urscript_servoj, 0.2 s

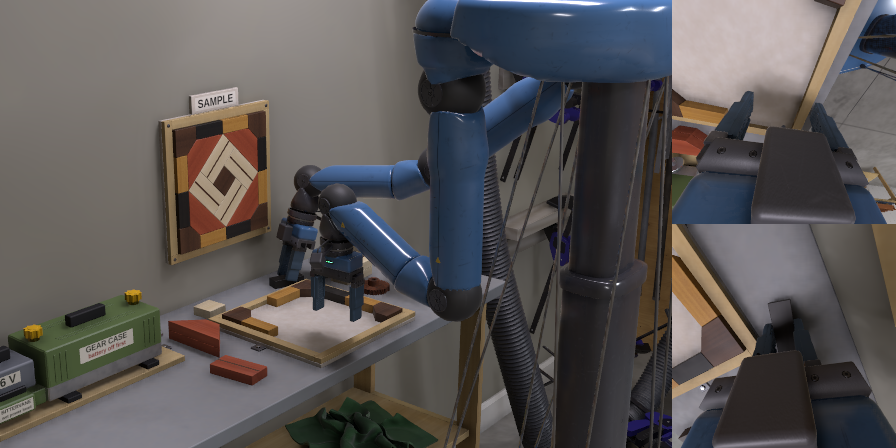R joints -16 42 42 14 -75 -58, 659 5 28, 8 26 -96, 95 -31 0, 28. L joints -6 -9 125 0 -115 -80, 360 184 73, 1 0 -100, -100 -6 -1, 83. Torso joints 752. Base. Camera -868 1646 852, 61 -73 -30, -76 -64 0
servoj([-0.2820, 0.7350, 0.7349, 0.2397, -1.3172, -1.0125]) # right
rq_move(178) # right
servoj([-0.1122, -0.1653, 2.1859, 0.0033, -2.0106, -1.3965]) # left
rq_move(31) # left
set_torso([0.752])
set_base([0.000, 0.000, 0.0000])

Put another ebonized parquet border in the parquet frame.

servoj([-0.2819, 0.7343, 0.7412, 0.2394, -1.3227, -1.0112]) # right
rq_move(255) # right
set_base([0.000, 0.000, 0.0002])
